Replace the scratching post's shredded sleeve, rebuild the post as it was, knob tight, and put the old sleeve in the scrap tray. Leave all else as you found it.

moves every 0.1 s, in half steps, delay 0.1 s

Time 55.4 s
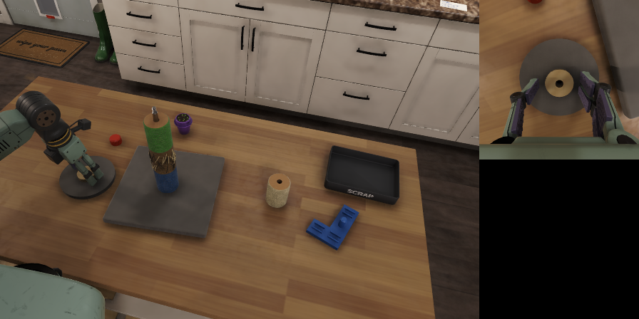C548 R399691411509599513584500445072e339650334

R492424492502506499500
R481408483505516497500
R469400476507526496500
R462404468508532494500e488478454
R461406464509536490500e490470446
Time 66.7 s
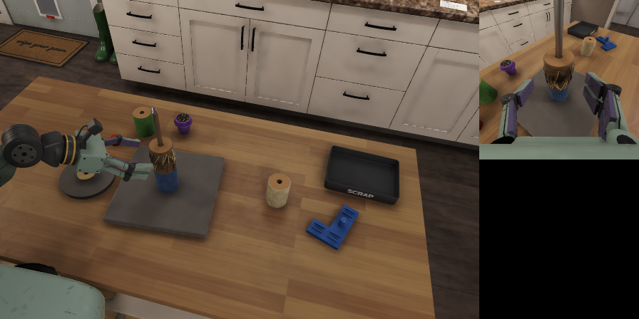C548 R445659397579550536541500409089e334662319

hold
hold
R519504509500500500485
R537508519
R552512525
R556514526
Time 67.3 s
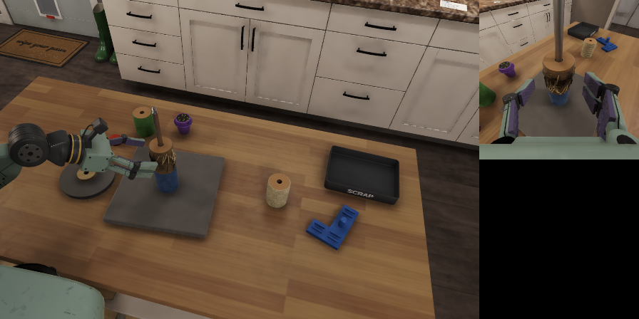C548 R449660399579550536542500409082e335660323

R545510519
R530506513
R513502505
R504500501
R500500500
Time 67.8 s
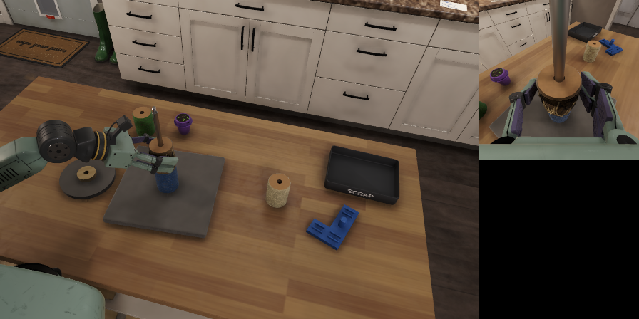C548 R458662403579550536541500409074e338655332

R500500500500500500479
hold
hold
hold
hold
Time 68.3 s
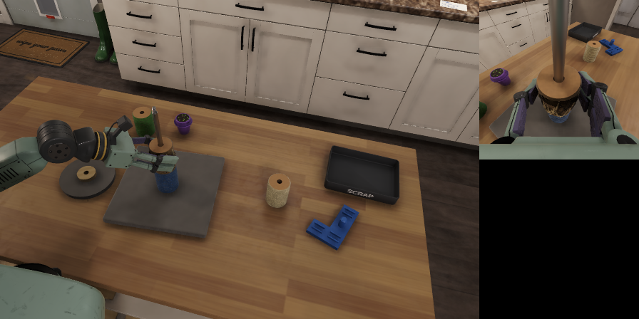C548 R459662403579550536542500409061e338655332

hold
hold
R500500500500500500494
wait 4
R500476500
R500448500
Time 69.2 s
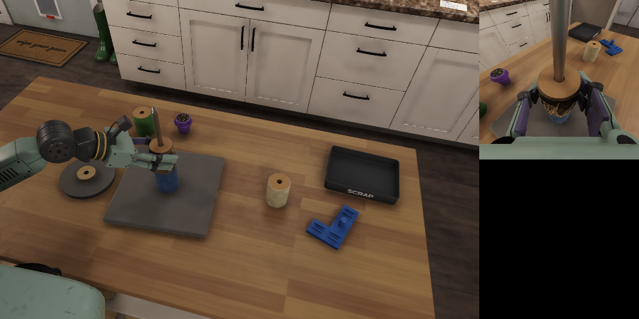C548 R458662403579550536542500409057e338655332

R500418500
R500398500
R500384500
R500384500
R500380500
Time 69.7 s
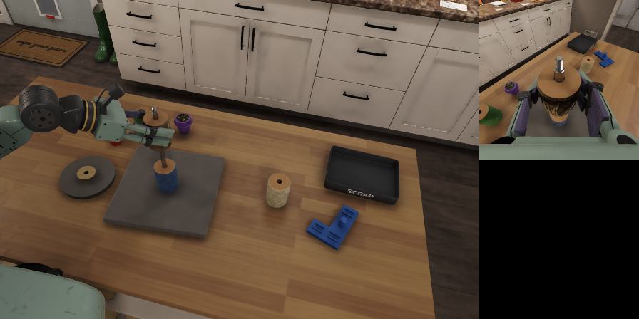C548 R458637403579550536542500409057e341645335

R502384500
R504386501
R506394501
R514420501500504498500
R527450500500508498500
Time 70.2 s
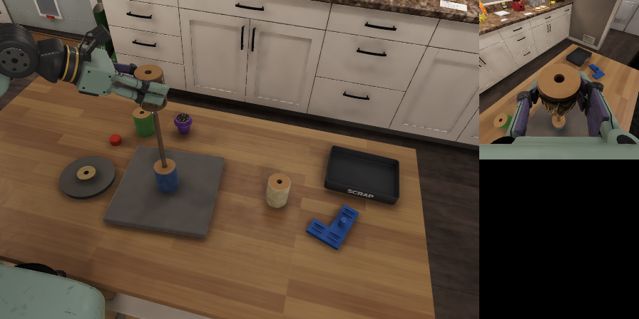C548 R459608403579550536541500409057e347629340

R545478502500512500500
R563498503500518500500
R587514504502524500500
R603520506500530498500
R614522507500532498500
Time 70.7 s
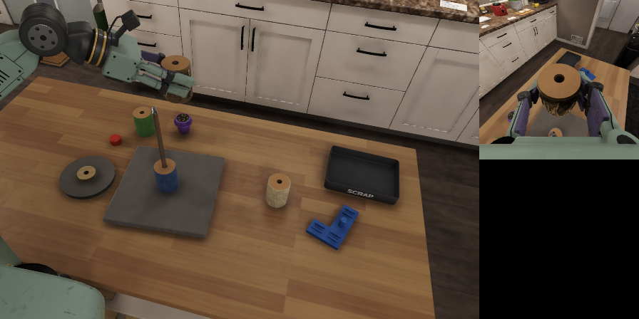C548 R476606404583551522525500403057e357625352

R614524505500532500500
R614524505500530500500
R612524504500526498500
R612528504500520498500
R612530504502514499500
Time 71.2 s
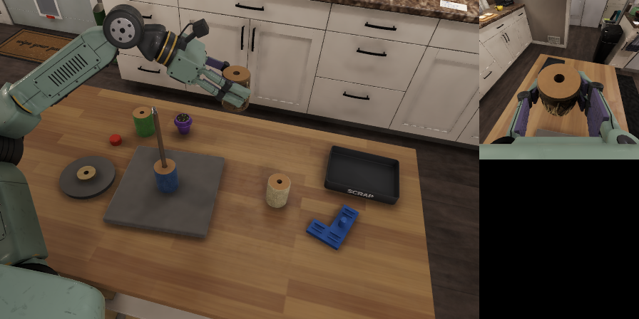C548 R503611405586550500500499400057e381628373

R610532506
R610532506500500500500
R610534506500492500500
R610538504500486500500
R608538505502480499500
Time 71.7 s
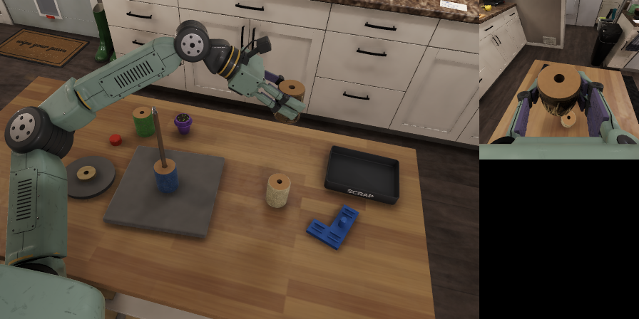C548 R536621406586551496495500400057e403628381

R608540505500474498500e572496507
R606542505500472498500e580506509
R606546505500470498500e587512506
R603546506502470499500e590514503
R603552506500468498500e594506494
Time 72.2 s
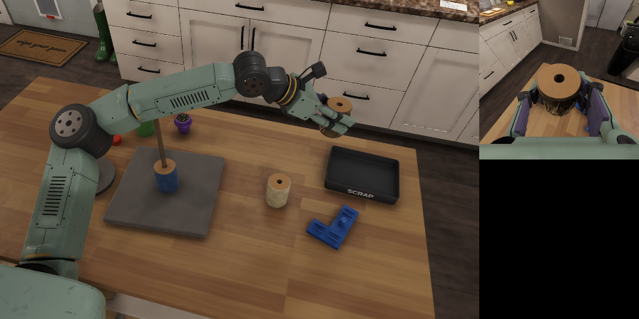C548 R564632407585550515518500402057e424627383

R599556509500468498500e593508487
R594562510500468498500e598518484
R590566509500468500500e602522479
R588572511500468500500
R580578509502468499500
